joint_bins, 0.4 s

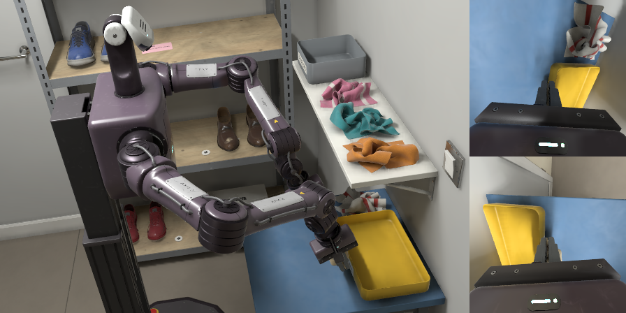R joints 91 59 -109 96 -54 -10 28, 556 -297 97, 32 7 -95, -94 -11 -32, 4. L joints 90 0 -110 78 -63 -21 81, 546 -74 95, 43 -4 -90, 90 6 42, 4. Torso joints 762. Base. Camera 240 -1318 1207, 4 82 -57, 99 -12 -9

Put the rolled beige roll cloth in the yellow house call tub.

130 121 122 107 148 134 122 9 127 122 121 106 151 122 107 9 126 128 128 128
